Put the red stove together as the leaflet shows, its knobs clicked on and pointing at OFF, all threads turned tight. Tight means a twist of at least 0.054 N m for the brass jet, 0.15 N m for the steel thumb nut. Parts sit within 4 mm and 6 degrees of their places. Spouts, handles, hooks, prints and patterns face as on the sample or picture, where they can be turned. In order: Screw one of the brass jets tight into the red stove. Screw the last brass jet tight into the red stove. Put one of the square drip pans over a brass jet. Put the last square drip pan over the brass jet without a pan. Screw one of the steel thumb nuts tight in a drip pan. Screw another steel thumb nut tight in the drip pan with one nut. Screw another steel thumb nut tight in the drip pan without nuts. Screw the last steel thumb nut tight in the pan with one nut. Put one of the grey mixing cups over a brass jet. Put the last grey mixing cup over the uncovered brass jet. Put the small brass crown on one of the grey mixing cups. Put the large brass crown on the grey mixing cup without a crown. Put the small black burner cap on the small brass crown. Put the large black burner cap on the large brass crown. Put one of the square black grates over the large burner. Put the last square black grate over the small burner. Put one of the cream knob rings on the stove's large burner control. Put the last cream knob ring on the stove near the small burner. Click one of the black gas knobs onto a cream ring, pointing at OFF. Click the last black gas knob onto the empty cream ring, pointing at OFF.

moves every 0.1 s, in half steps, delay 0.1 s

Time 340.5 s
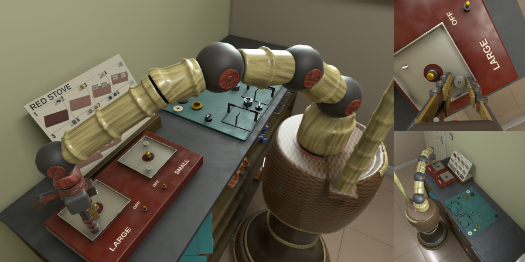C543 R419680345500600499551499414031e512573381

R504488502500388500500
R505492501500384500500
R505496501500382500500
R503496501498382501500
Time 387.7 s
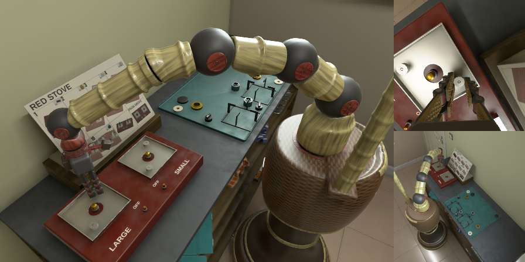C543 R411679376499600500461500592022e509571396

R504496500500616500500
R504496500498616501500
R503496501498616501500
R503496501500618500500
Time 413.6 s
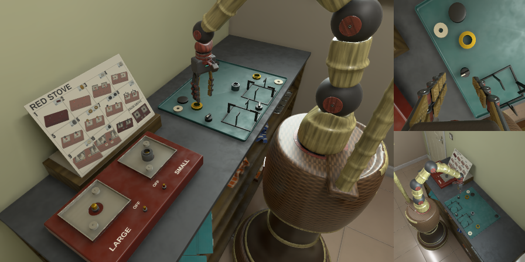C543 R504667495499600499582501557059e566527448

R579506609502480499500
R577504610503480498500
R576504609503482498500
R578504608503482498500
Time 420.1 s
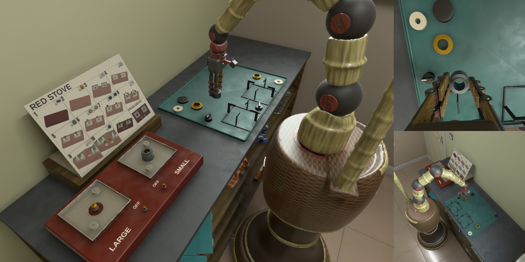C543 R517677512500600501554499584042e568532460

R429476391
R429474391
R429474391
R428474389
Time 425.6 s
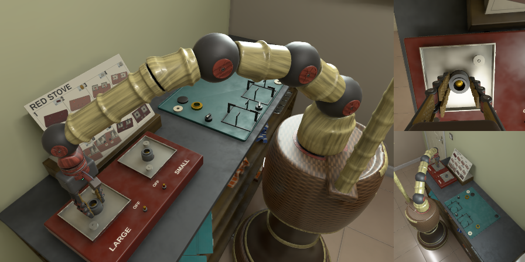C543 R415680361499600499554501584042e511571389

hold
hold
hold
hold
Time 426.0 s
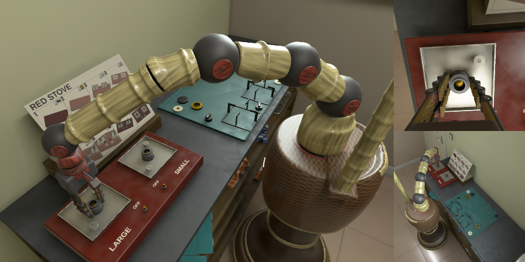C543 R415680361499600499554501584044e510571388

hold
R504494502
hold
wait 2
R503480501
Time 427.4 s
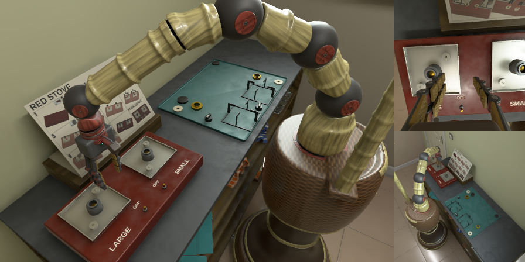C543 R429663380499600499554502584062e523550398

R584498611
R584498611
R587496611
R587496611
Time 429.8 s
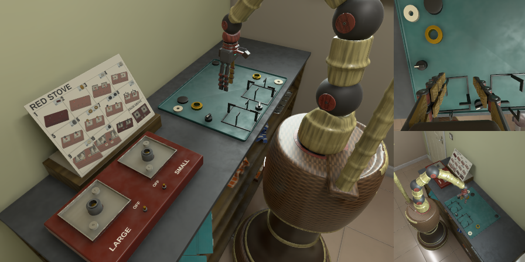C543 R533669521499600499554501584062e577527458

R583504613
R582506612
R582506612
R582508612
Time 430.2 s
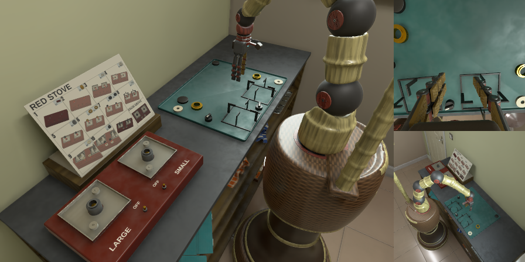C543 R551671544499600499554501584062e582531471

R583508613
R584512611
R581516610
R576524601
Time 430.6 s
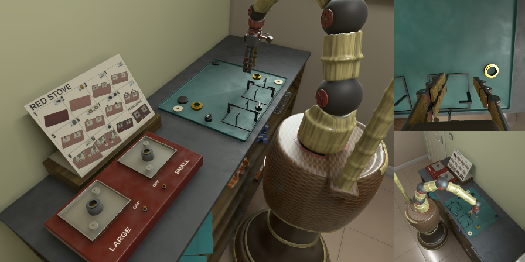C543 R568673568499600499554501584062e588539485

R567528590
R551534567
R535536547
R517528525
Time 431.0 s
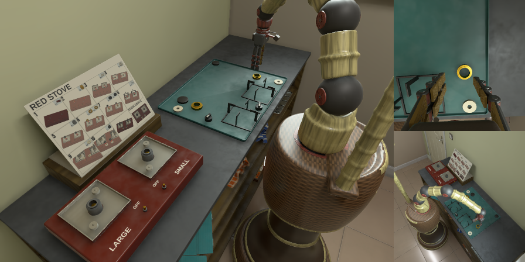C543 R581680585499600499554501584062e594550498

R508518509
R503508501
hold
hold
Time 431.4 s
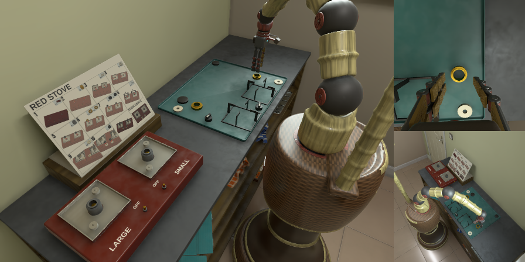C543 R582684587500600500554500584062e595554501

hold
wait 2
R499496494
hold
hold
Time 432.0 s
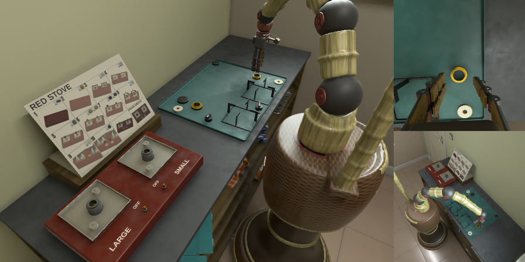C543 R582685587500600501554500584062e595554501

hold
R501512497
R501526497
R502538496
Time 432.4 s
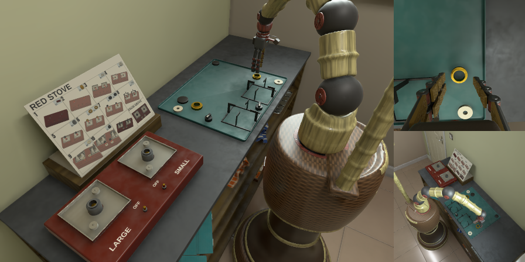C543 R582687587500600501554500584062e595555502

R502540499
R501540497
R501530497
R502520496
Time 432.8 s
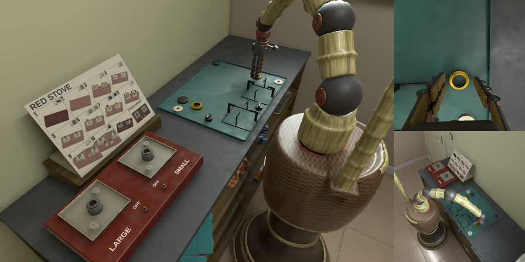C543 R582695587500600500554500584062e594560505

R501510497
R501502497
hold
R501496497500500500478
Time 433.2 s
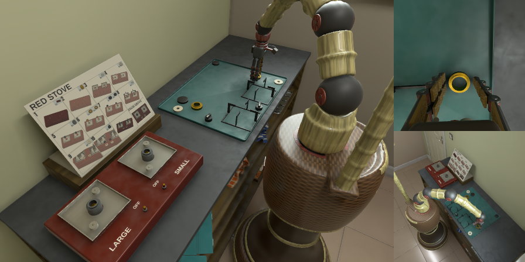C543 R582698587500600501554500584062e594562506

hold
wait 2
Re501498509
hold
hold
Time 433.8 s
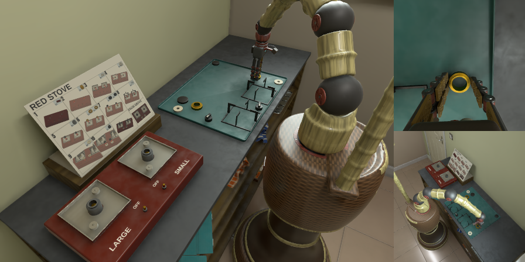C543 R582698587500600501554500584046e594562506

hold
R502496496501500502492
hold
R502496496500500500500
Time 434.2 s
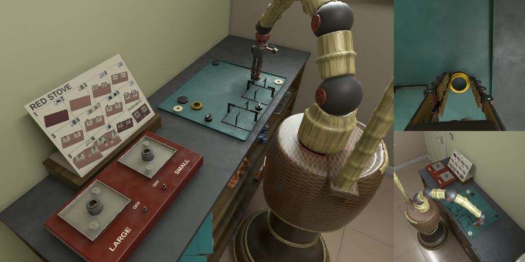C543 R582698587499600501554500584045e594561506

R502496499
R500496500500500500504
hold
hold
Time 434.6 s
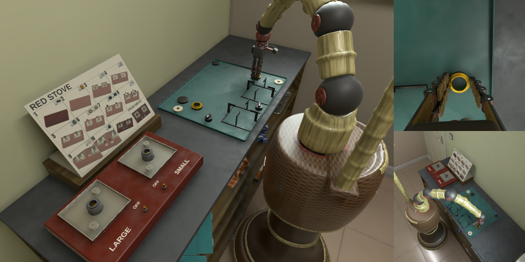C543 R582698587499600501554500584045e594561506

hold
hold
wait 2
R501482495
R498466492
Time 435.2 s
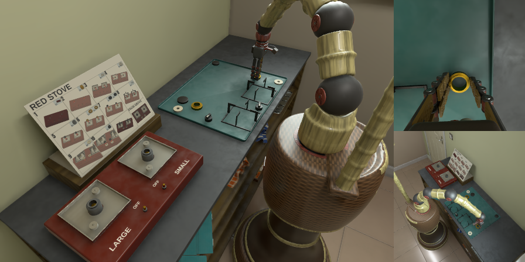C543 R582698587499600501554500584045e594561506

R488444479
R472432461
R452422435
R437422417
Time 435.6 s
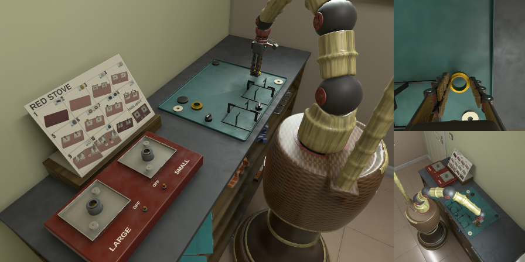C543 R579689583499600501554499584045e593554500

R427430404
R424444399
R422458395
R419466395
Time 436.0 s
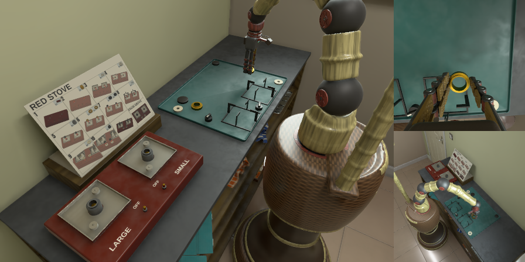C543 R564675564500600502554499584045e587539485

R417478391
R416486389
R416488389
R416488389
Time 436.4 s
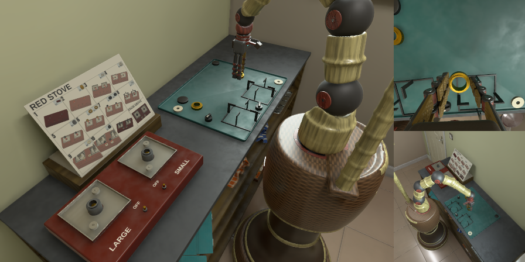C543 R547670542500600501554499584045e581531470

R416490389
R416490389
R414490390
R416490389
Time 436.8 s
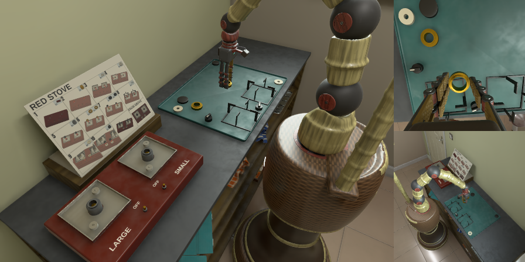C543 R529669519500600501554499584045e575527458

R416490389
R416490389
R414490390
R414490390
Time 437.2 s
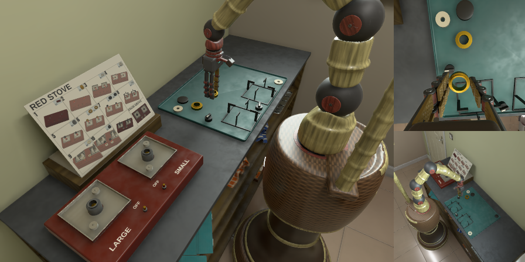C543 R511667496500600501554499584045e569525447

R414492390
R414492390
R415490392
R415488392
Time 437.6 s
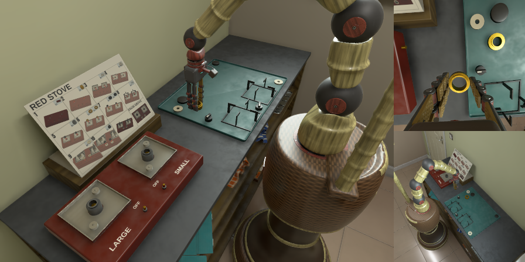C543 R493666473500600501554499584045e562525438

R415490392
R414490390
R414492390
R415492392
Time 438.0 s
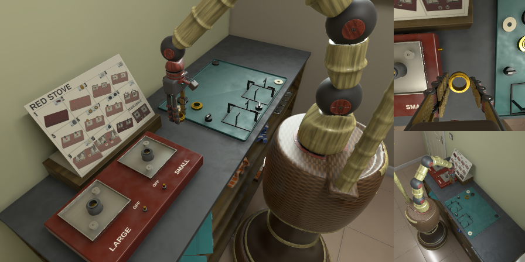C543 R475664450500600501554500584045e553527429

R419494399
R424496408
R436504419
R446510432
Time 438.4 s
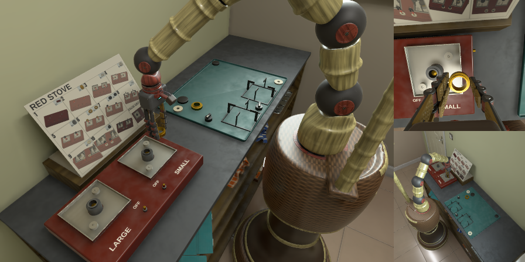C543 R458664428500600501554500584045e543532421

R462520451
R474526469
R488522484
R497514495
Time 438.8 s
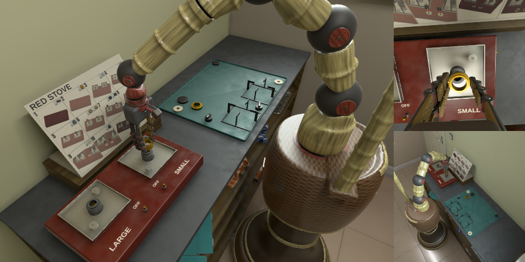C543 R449668417499600500554500584045e536537416

hold
hold
hold
hold
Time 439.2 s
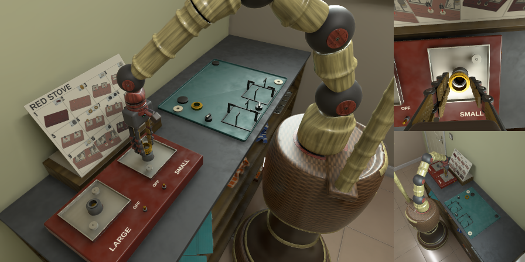C543 R448670416499600500554501584045e535539416

hold
R504498502
hold
R504496502
hold
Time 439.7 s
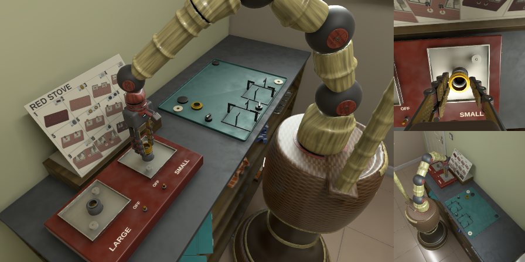C543 R448671416499600500554501584045e535539416

hold
R502500503
R502504503
R504506502
R503506501
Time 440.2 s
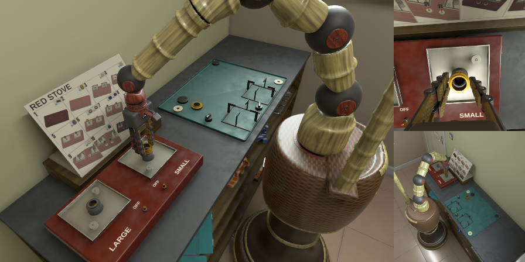C543 R448672416499600500554501584045e534539416

R503506501
R503508501
R504506502
R504504502
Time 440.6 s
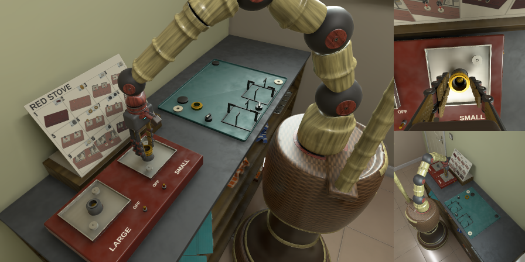C543 R448674416499600500554501584045e533540416

hold
R503498501
hold
hold
R503498501500500500512
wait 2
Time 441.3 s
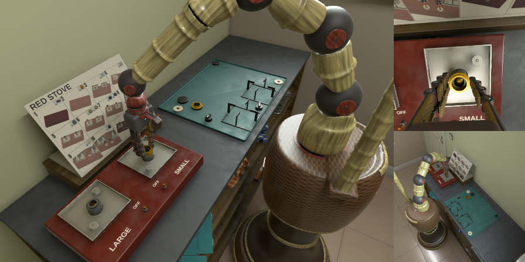C543 R448674416499600500554501584045e533541416

hold
hold
hold
hold
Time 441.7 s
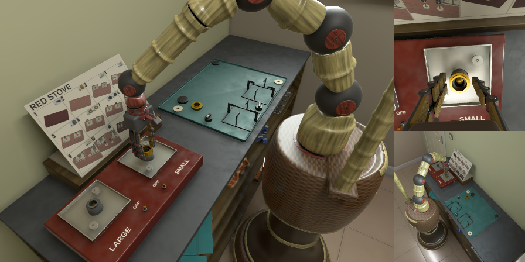C543 R448675416499600500554501584057e533541416

hold
R503484501
R504468502500500500516
R507446512
R516438528
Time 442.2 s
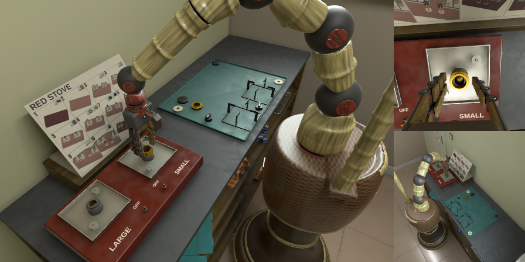C543 R449671417499600500554501584057e534539416

R530446563
R547466595
R554486615
R555500616
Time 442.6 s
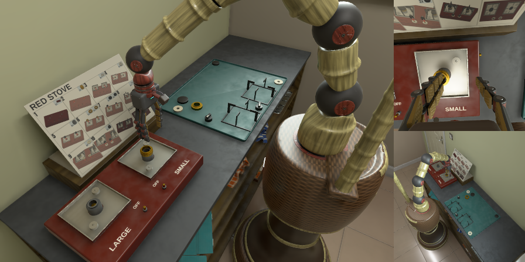C543 R455661431499600500554501584073e542533421

R556512614
R555516612
R556520614
R554520615
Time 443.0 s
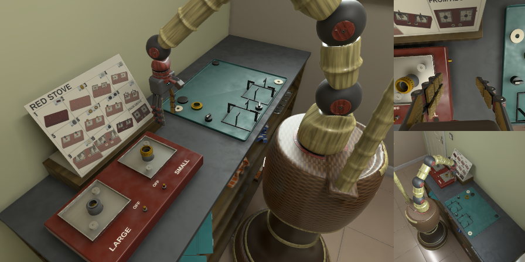C543 R466664456499600499554501584073e547531432

R557522615
R556522614
R556520614
R554520615
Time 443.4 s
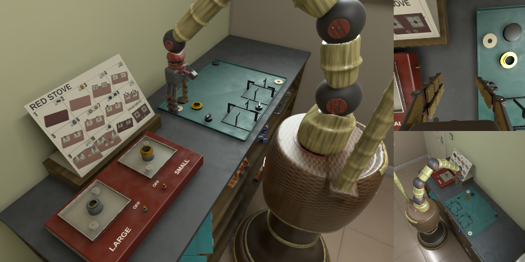C543 R478670480499600499554501584073e550532443

R554522615
R552524611
R548528601
R543532588
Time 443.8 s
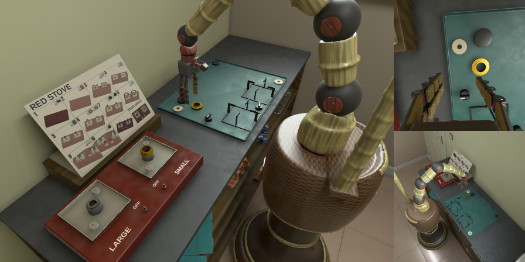C543 R488675504499600499554501584073e553536455

R532536567
R522536545
R512530521
R504518507
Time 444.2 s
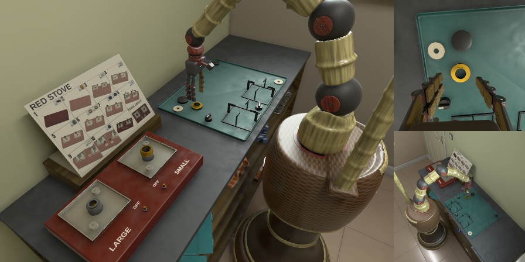C543 R495683517499600499554501584073e553541465

R502506499
R501500497
hold
hold
hold
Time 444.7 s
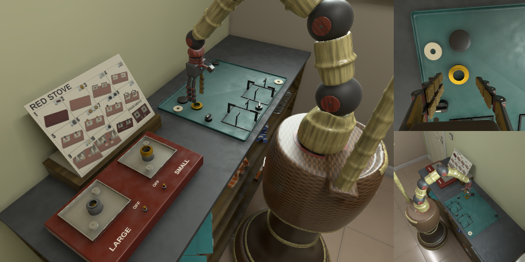C543 R495685518499600500554500584073e552543466

hold
R501496495
R500496493
hold
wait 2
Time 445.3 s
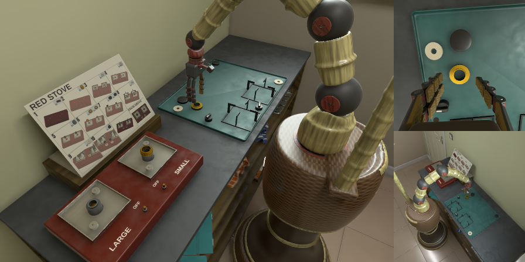C543 R494685517499600500554500584073e552543465

R502510499
R502524499
R501538497
R501542497
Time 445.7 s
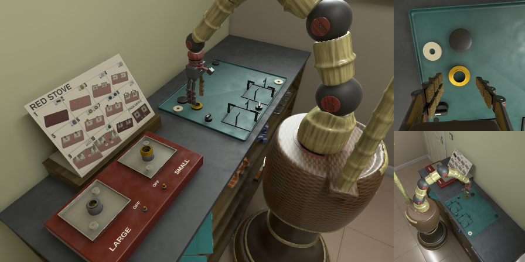C543 R494688517499600500554500584073e551544467

R502540496
R503532498
R502518499
R501510497
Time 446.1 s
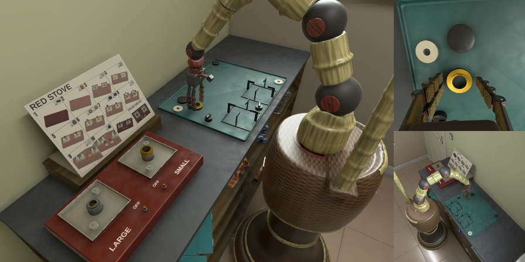C543 R494697517500600500554500584073e548549469

hold
hold
R502496499500500500478
hold
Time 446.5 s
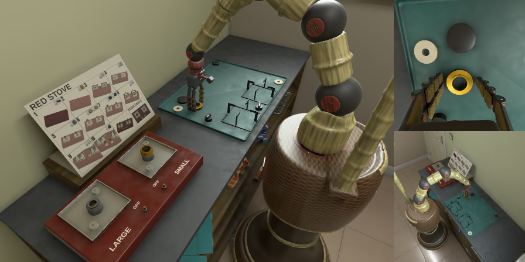C543 R494698517499600500554500584073e547550470

hold
hold
hold
hold
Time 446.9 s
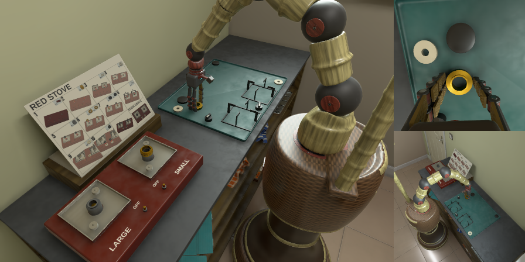C543 R494698517499600500554500584057e547550470

hold
hold
R501496497500500500492
hold
hold
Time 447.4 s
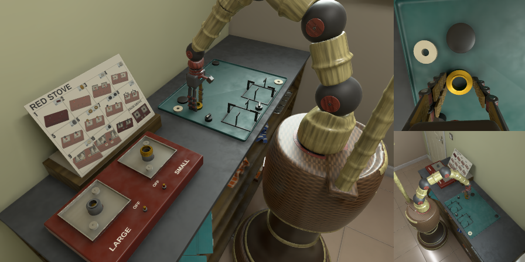C543 R494698517499600500554500584056e547550470

hold
hold
hold
R501482497
R500466493
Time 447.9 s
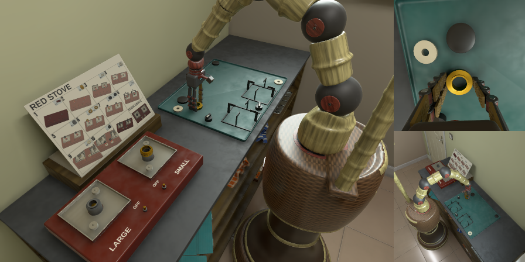C543 R494698517499600500554500584056e547550470

R491448477
R481440456
R463438426
R453442405
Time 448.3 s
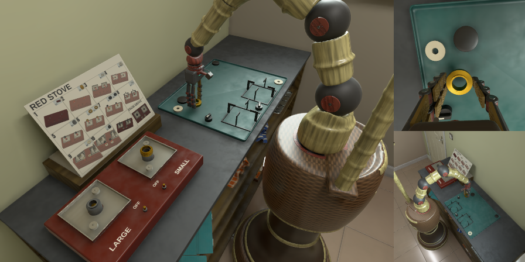C543 R492690513499600500554500584056e549545465

R448448392
R447454390
R445458388
R445460388
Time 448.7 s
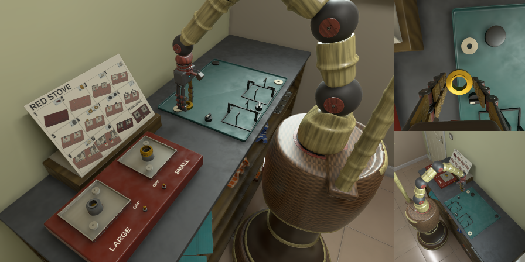C543 R481679491500600501554499584056e548538451

R445460391
R445460391
R444460389
R444460389
